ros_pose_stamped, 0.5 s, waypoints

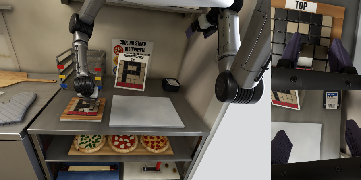R 365 36 470, 39 63 -67, 87 -49 5, 94. L -59 357 88, 41 48 -78, 75 -66 0, 49. Base. Camera -369 -271 516, 64 60 -47, 72 -69 9
right_pose: {position: {x: 0.3649, y: 0.0358, z: 0.4705}, orientation: {x: -0.783, y: -0.471, z: -0.360, w: 0.187}}
right_gripper: {position: 0.0940}
left_pose: {position: {x: -0.0589, y: 0.3566, z: 0.0880}, orientation: {x: -0.858, y: -0.390, z: -0.305, w: 0.139}}
left_gripper: {position: 0.0491}
base: {forward: 0.0000, left: 0.0000, turn_left: 0.000}

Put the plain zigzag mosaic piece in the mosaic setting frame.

right_pose: {position: {x: 0.3647, y: 0.0360, z: 0.4705}, orientation: {x: -0.783, y: -0.471, z: -0.360, w: 0.187}}
left_pose: {position: {x: -0.0935, y: 0.3729, z: 0.0639}, orientation: {x: -0.854, y: -0.399, z: -0.302, w: 0.143}}
left_gripper: {position: 0.0386}
base: {forward: -0.0001, left: 0.0000, turn_left: 0.000}
